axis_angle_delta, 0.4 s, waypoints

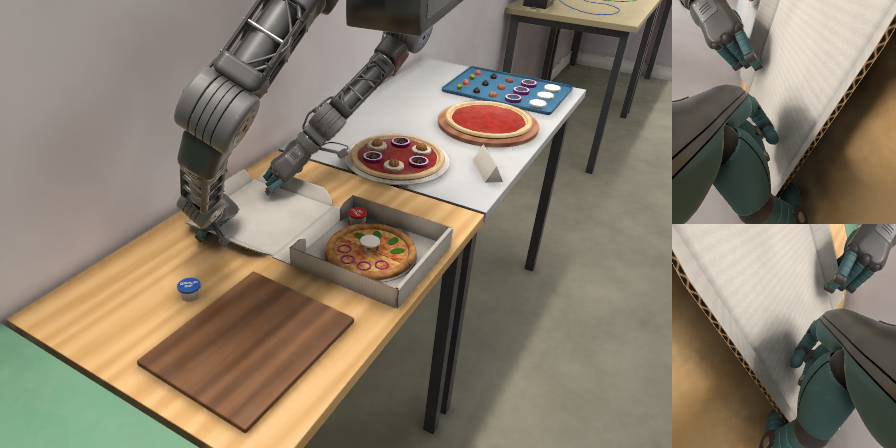R 316 12 3, 56 -12 -82, 13 99 -6, 30, tips 17 15 107, 16 77 106, 6 43 74, -10 41 66. L 350 247 4, 55 -13 -82, 14 99 -7, 29, tips 17 -16 107, 16 -77 107, 6 -44 74, -10 -41 66. Base. Camera -420 1196 811, 36 -75 -55, -90 -43 0

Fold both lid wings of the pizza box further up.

right position: -0.2 -0.1 -0.4; rotation: -0.92 0.39 -0.05 1.5; gripper: 2.9; thumb: -0.1 0.1 0.0; index: 0.0 0.1 0.2; middle: 0.0 0.1 0.0; ring: 0.0 0.0 0.0
left position: 0.0 -0.7 1.0; rotation: 0.99 -0.12 -0.01 13.0; gripper: 2.9; thumb: -0.1 0.0 0.0; index: 0.0 0.0 0.0; middle: 0.0 0.0 0.0; ring: 0.0 0.0 0.0
base: 0.0 0.0 0.0
